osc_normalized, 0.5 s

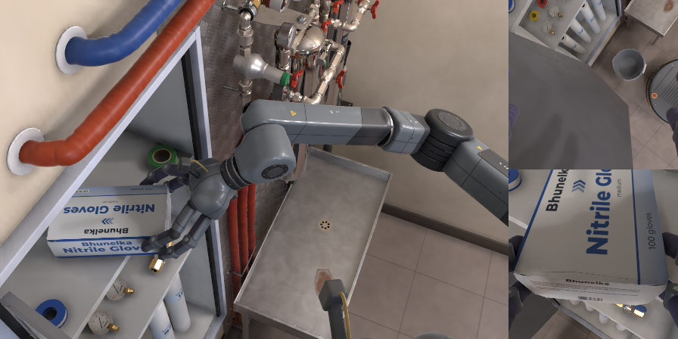R 829 -16 38, 69 44 -57, 53 -85 0, 118, tips 22 -69 176, 22 68 176, -22 65 176, -22 -70 176. L 472 231 293, 39 -20 -90, -80 -55 -22, 151, tips 22 88 176, 22 -88 176, -22 -88 176, -22 88 176. Camera 444 404 890, 24 -56 -79, -92 -40 0

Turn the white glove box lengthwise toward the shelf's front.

[0.064, 0.035, 0.002, 0.007, -0.006, 0.552, -0.35, 0.000, 0.000, 0.000, 0.000, 0.000, 0.000, 0.000, 0.000, 0.000, 0.000, 0.000, 0.000, 0.000, -0.002, 0.000, 0.000, 0.000, 0.000, -1.00, 0.000, 0.000, 0.000, 0.000, 0.000, 0.000, 0.000, 0.000, 0.000, 0.000, 0.000, 0.000]
